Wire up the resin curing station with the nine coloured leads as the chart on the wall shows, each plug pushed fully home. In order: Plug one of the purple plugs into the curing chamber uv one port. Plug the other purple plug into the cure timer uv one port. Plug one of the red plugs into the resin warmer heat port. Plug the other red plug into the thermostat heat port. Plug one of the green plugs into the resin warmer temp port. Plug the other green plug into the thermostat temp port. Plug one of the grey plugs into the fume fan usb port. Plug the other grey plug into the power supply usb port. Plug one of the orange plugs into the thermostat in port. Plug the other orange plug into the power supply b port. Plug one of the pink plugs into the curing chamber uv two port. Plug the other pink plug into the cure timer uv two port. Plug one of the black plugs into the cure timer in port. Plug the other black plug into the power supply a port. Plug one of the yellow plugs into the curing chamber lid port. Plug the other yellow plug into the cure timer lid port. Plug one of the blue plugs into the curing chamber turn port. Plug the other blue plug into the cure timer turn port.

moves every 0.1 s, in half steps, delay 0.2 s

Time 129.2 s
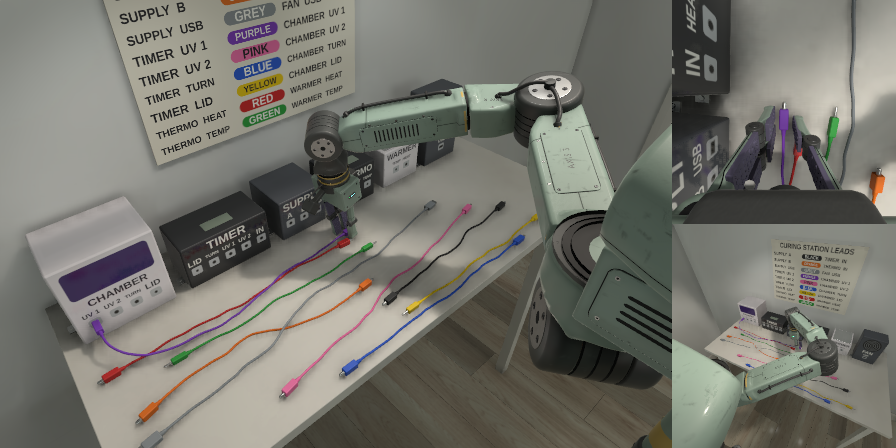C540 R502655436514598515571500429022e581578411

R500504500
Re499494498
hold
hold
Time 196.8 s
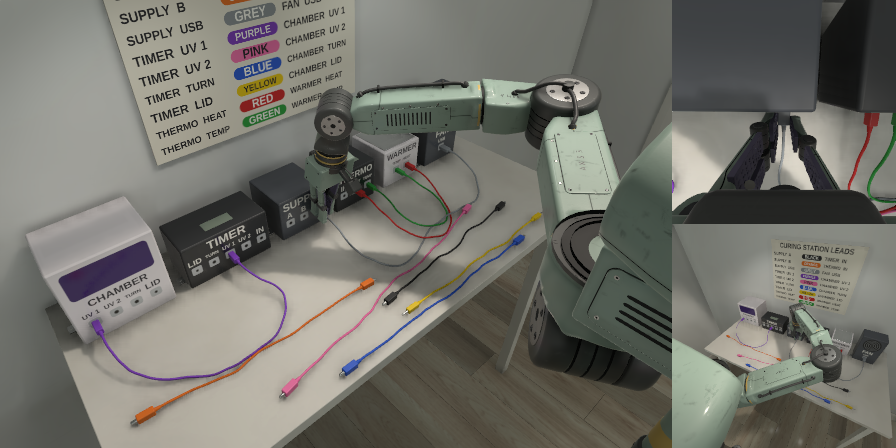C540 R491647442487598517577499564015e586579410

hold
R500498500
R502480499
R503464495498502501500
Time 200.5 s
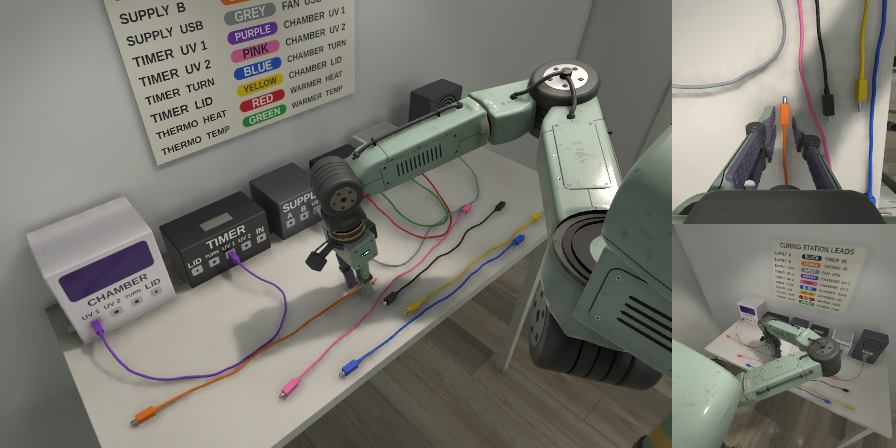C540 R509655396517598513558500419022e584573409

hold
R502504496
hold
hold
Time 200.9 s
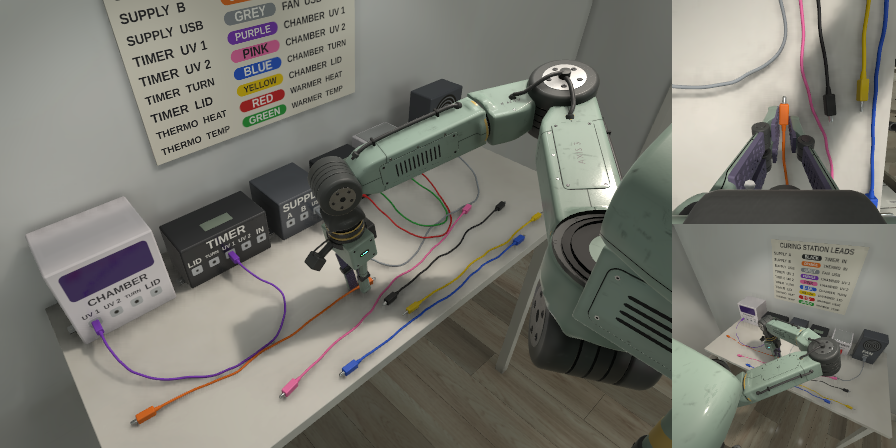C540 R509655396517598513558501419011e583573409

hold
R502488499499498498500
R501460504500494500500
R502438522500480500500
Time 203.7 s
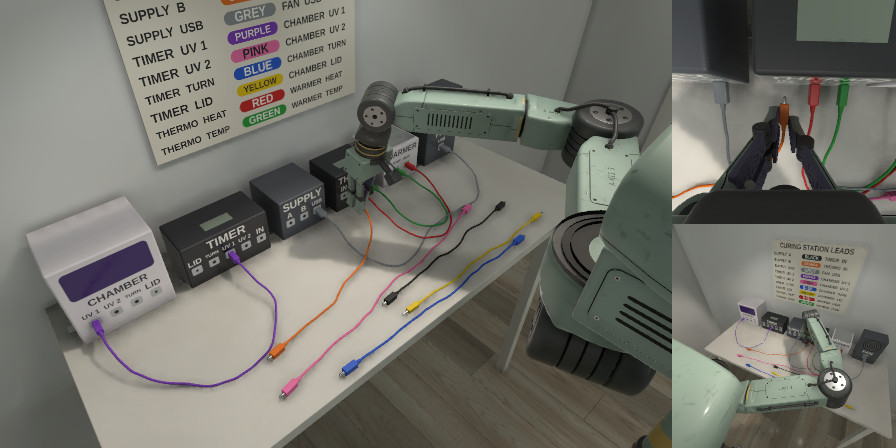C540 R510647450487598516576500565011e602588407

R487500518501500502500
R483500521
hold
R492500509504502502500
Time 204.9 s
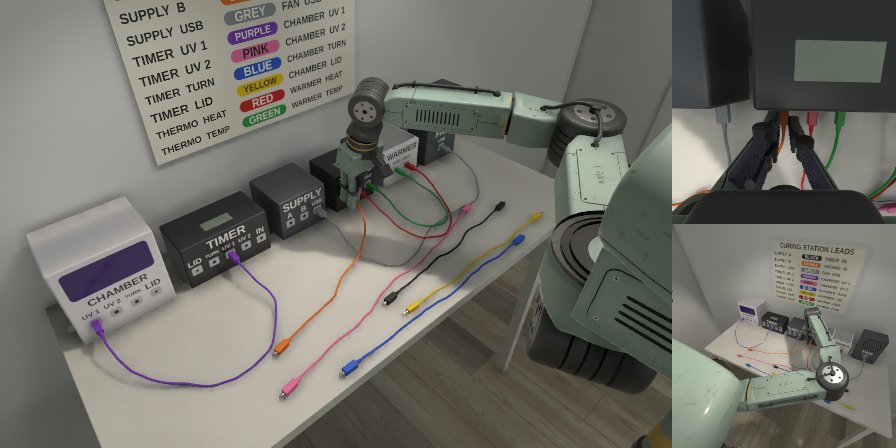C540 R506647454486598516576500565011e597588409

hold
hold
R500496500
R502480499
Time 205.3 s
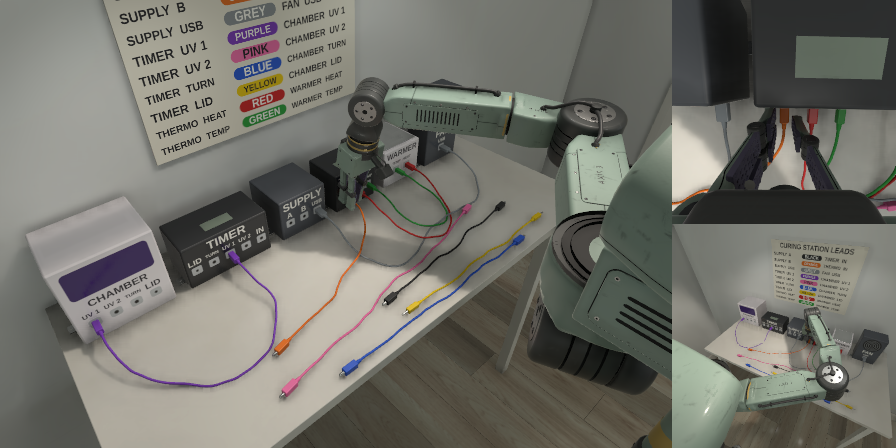C540 R506647453487598516576500565022e598588408

R501464492500498500500
R491460463500482500500
R479466432500462500500e511486494
R472478410500450500500e509490495
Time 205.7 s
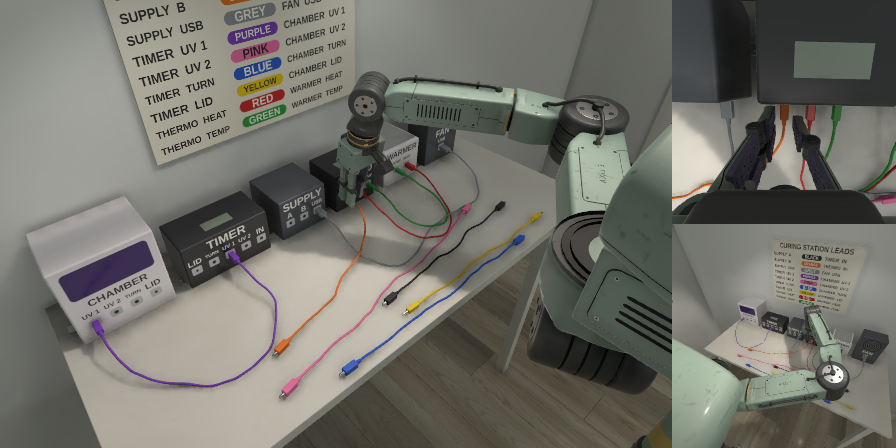C540 R507643453487598516576500565022e598586408

R467486401500444500500e506498498
R463492399497442500500e493504503
R461496400497442500500e485508507
R463498399498440501500e481510508
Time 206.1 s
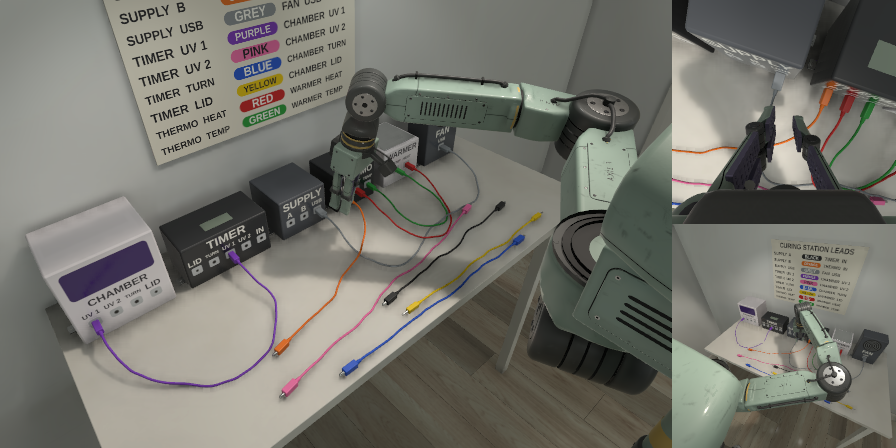C540 R501638435482598511550499587022e600584407

R464500403500442500500e475510510
R464500403500442500500e466508512
R463502402497440500500e460510514
R463504402497442500500e453512515
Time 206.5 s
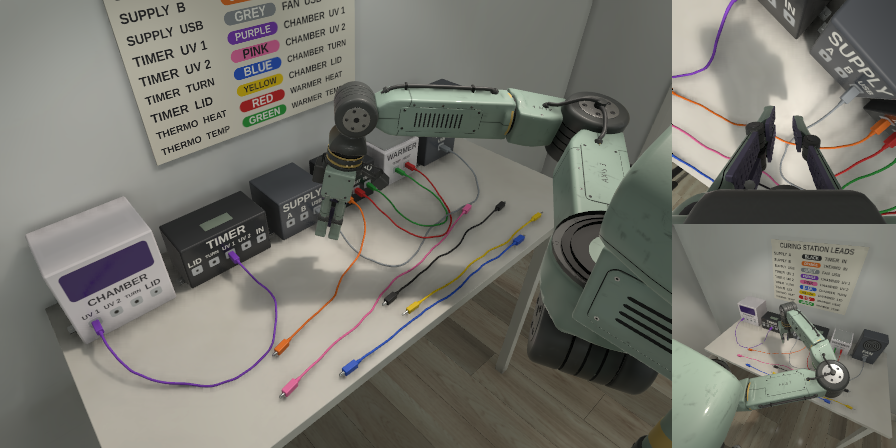C540 R493637414479598502509499600022e596586409

R463506402498442501500e447512514
R462508405500442500500e440514515
R462508405500442500500e433510512
R463512402497442500500e426512510
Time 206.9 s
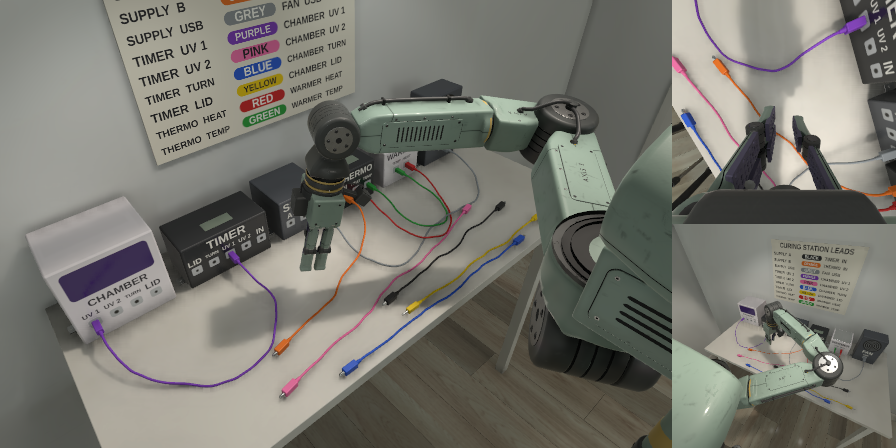C540 R485638393481598493466500594022e586588412

R463514402497446500500e418512507
R466512409498458501500e423510503
R474512426500472500500e439502500
R486506460500486500500e466500499
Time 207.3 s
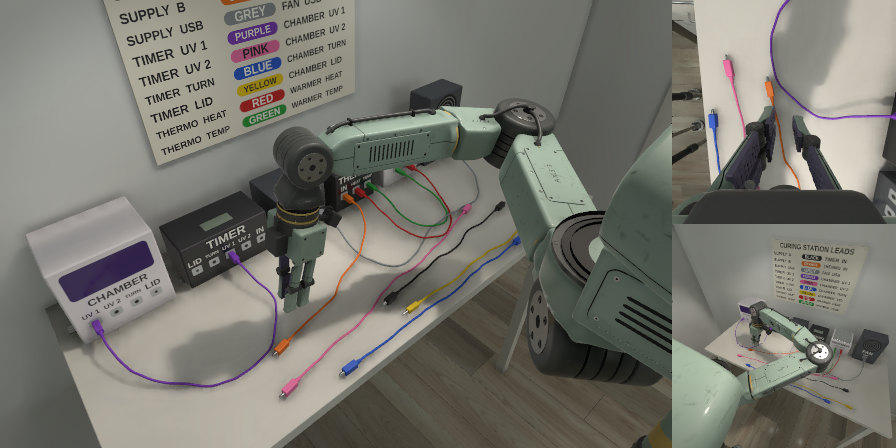C540 R477640372486598485430501572022e570590414

R496502485
hold
hold
R506526511498500501500
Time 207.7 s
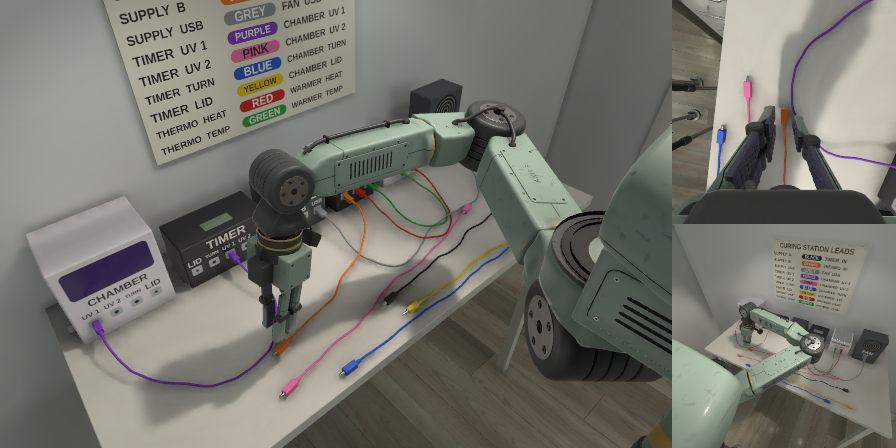C540 R474641362488598484421500562022e561590414

R513550520498498501500
R514558517
R507550509
R502538503
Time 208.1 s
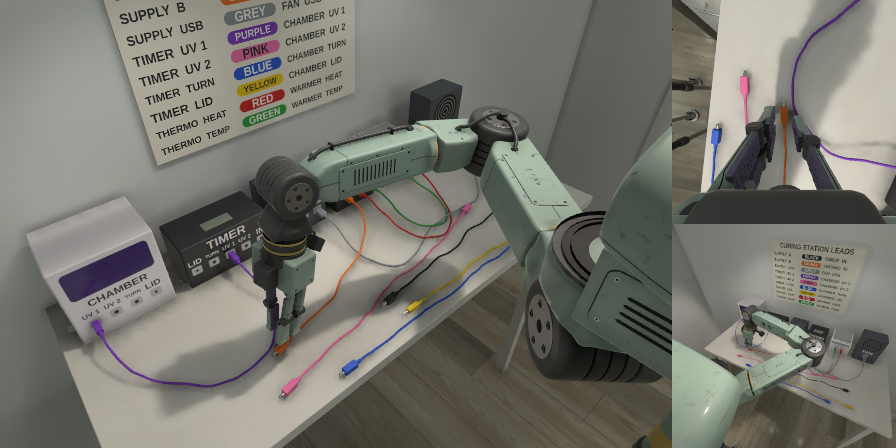C540 R475647364487598483421500561022e564594414

R500526503e500506500
R498512501
hold
hold
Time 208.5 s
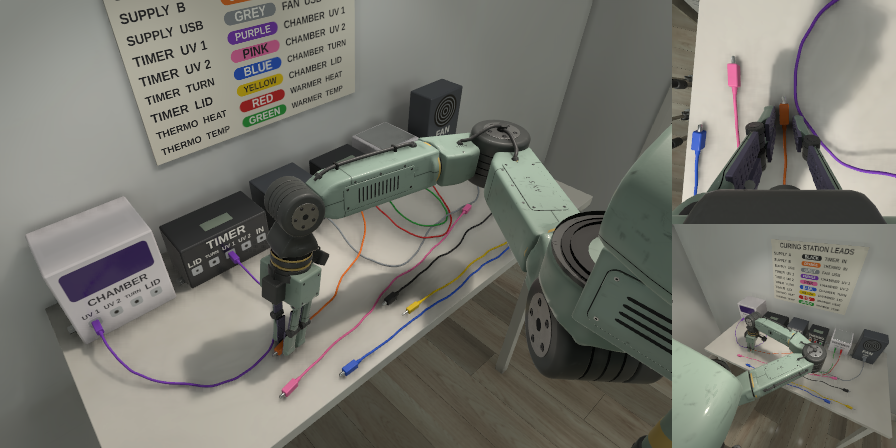C540 R476655365487598483421501561022e566598414

R498504501500500500478
hold
R498504501501500502500
R498504501
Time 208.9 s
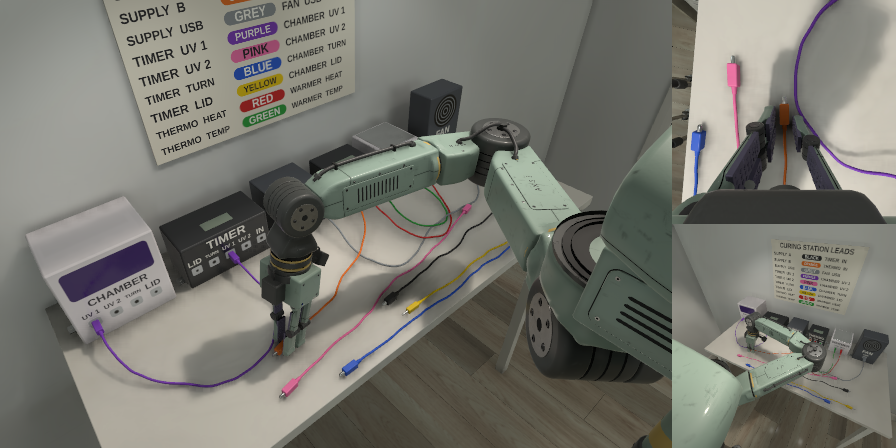C540 R476655365488598483421501561021e566598414

hold
hold
hold
hold
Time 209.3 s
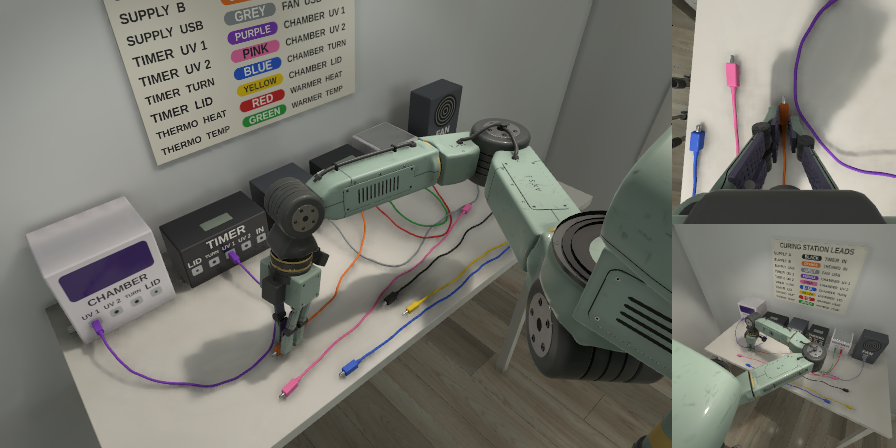C540 R476655365487598483421500561011e566598414

R501486504500502500500
R502456512500508500500
R505436529500522500500
R511436552500542500500e539462497
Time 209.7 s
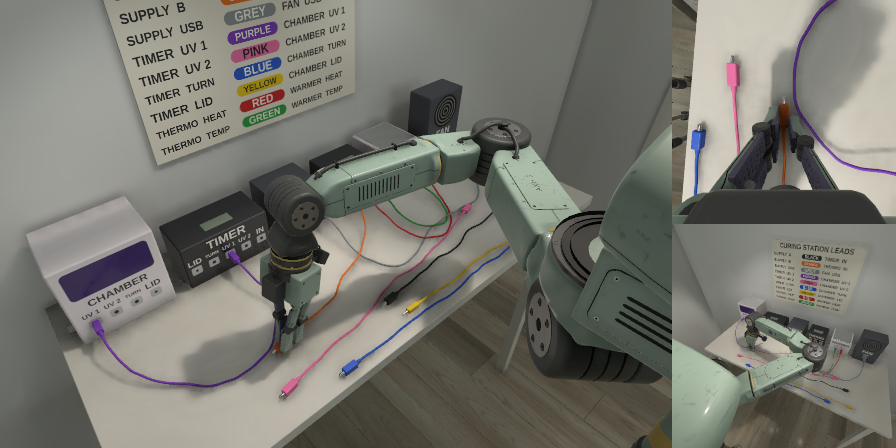C540 R476653366487598483421500562011e566598414

R516450572500556500500e549462494
R517464579500562500500e553468493
R516478577500562500500e545478492
R517486579500564500500e542482492
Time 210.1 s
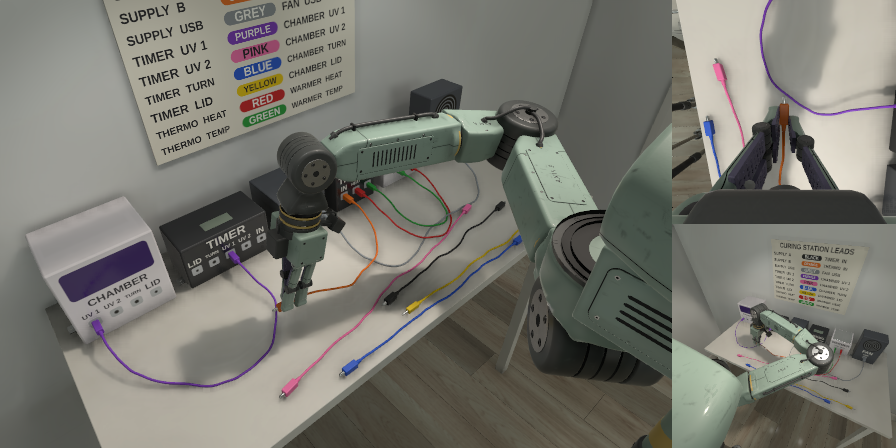C540 R479641378482598488445500584011e574590414

R517490579500562500500e537482491
R517494576502560499500e529480492
R517498576502562499500e525484493
R516502574500562500500e521488494
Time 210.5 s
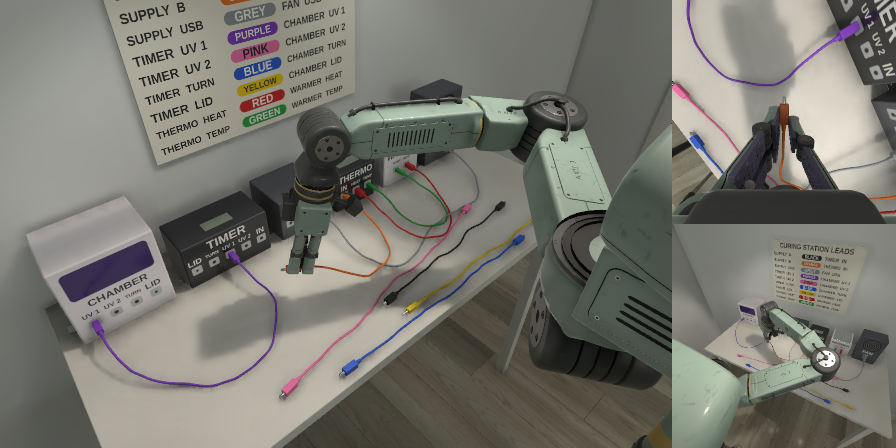C540 R482638395479598497489500599011e583586412

R517506579500562500500e518486493
R517508576500560500500e513486494
R517512576502562499500
R516518577502562499500
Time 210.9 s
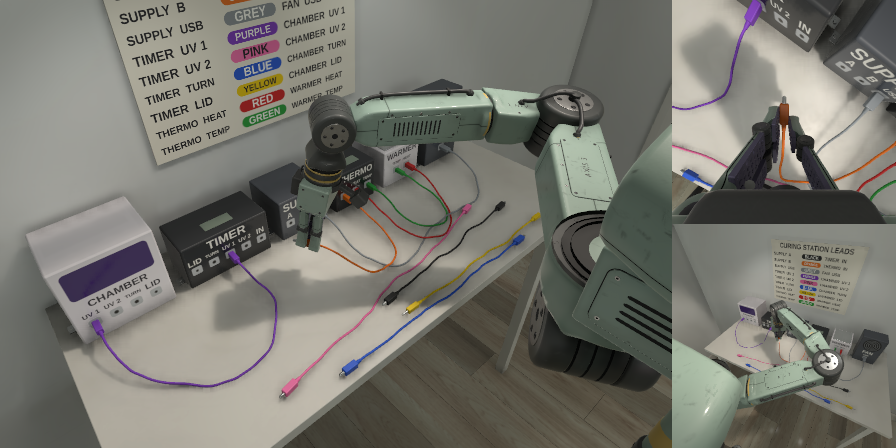C540 R486639411480598506534501594011e588583411

R511528571500554500500
R504540563501544502500
R500536541503528500500e488510504
R498518520502512499500e491500502
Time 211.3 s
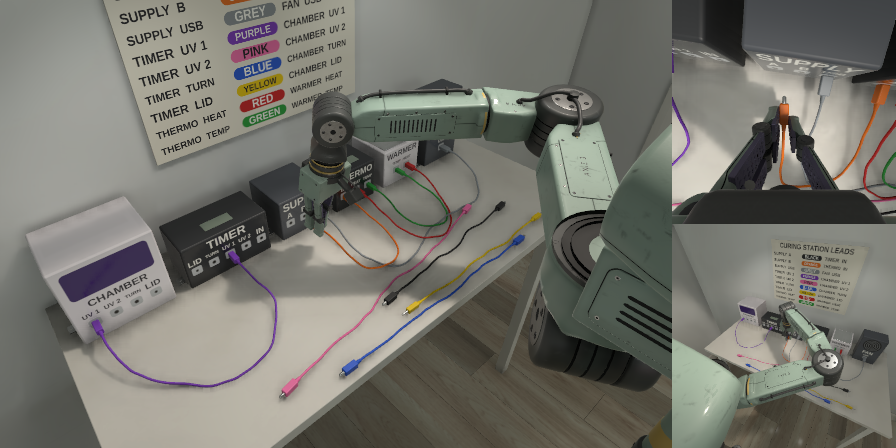C540 R488642425485598513567501574011e588583411

hold
hold
hold
R491500507
R481500518501500502500
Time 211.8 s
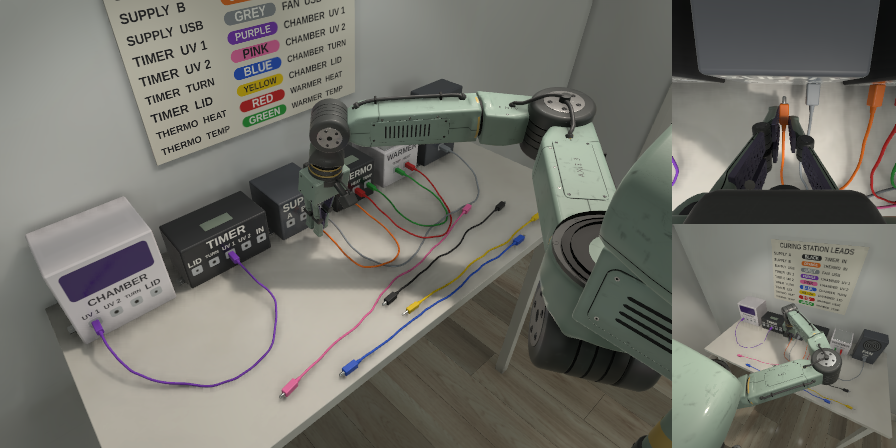C540 R488647431487598516576500565011e586584411

R481500521
R484500518
R485500517501500502500
R482500519
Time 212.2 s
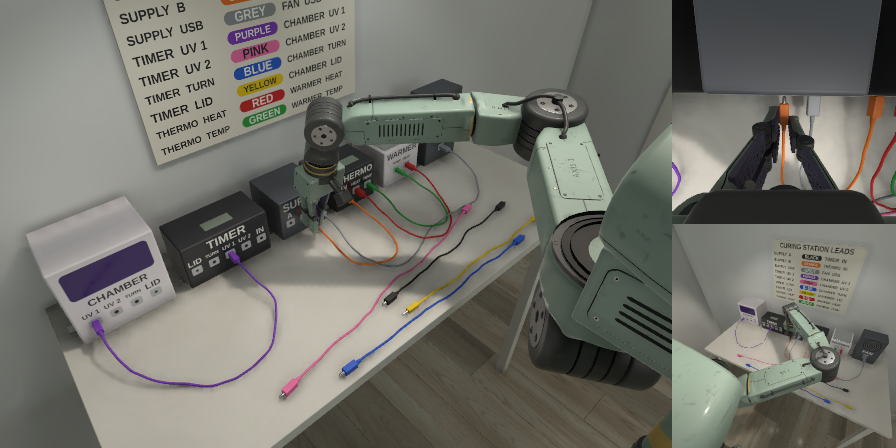C540 R485647434486598516576500565011e583585412

R485500517
hold
R497500502
R502500496502500503500e510490497
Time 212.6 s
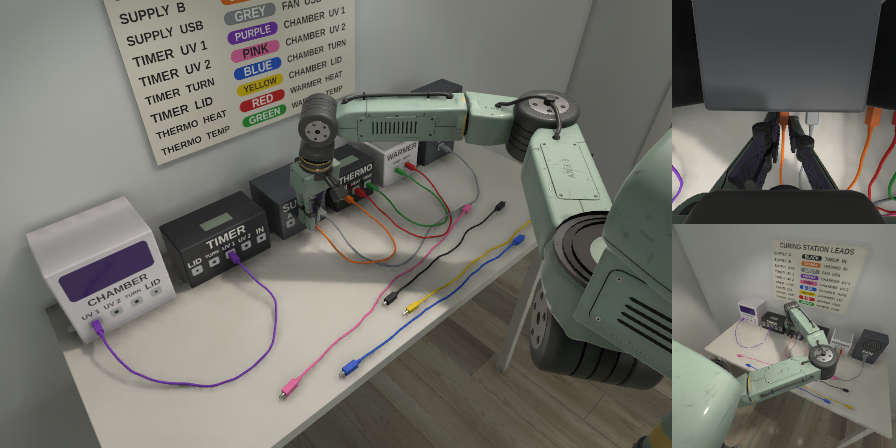C540 R484647436487598515576500565011e581586412

R502500496e506490498
Re504498499
hold
hold
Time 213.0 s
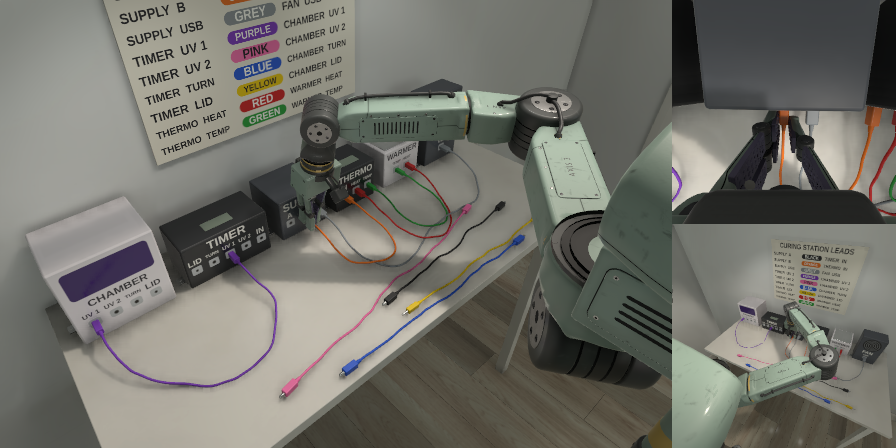C540 R484647436486598516576500565011e582585412

R502500496500500500511
hold
hold
hold
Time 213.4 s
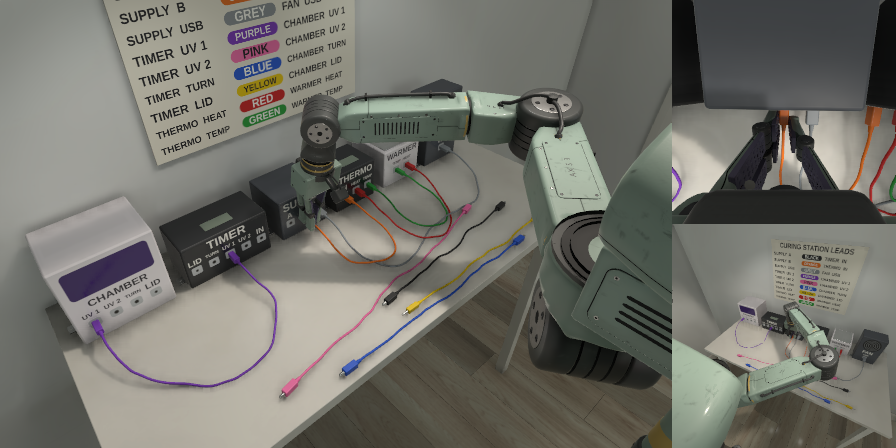C540 R484647436486598516576500564012e582585412

R500496500
R502480499
R501464492500496500500
R501460463499480498500
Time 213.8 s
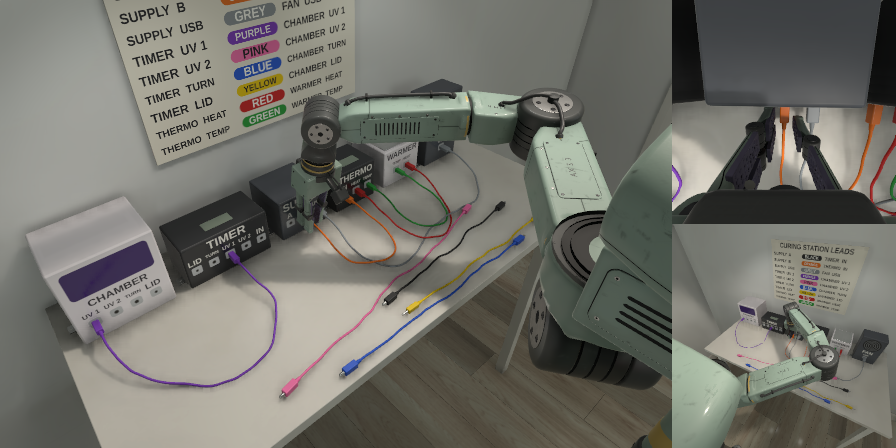C540 R484647435486598516576500565022e582585412

R501466430499464498500
R497478410500452500500e516490495
R494486400500444500500e510494497
R492492397500440500500e504500499
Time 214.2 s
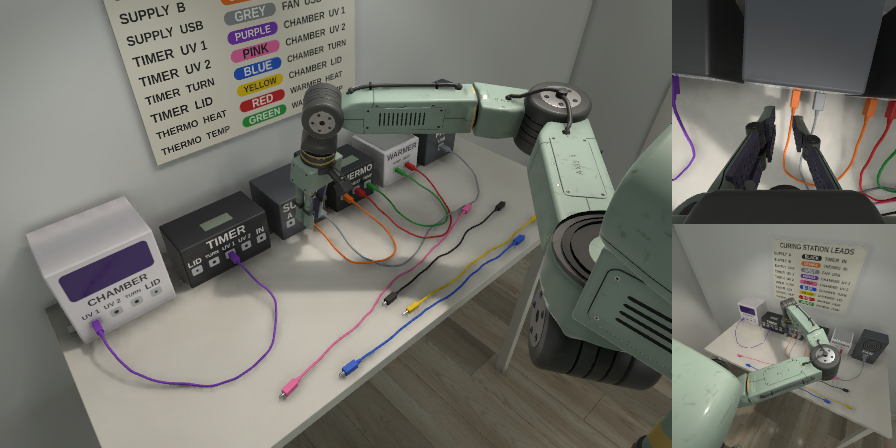C540 R485639428484598514567500574022e584582411

R493496401500442500500
R493498401497442500500
R493500398497440500500
R492502404500442500500e479510506
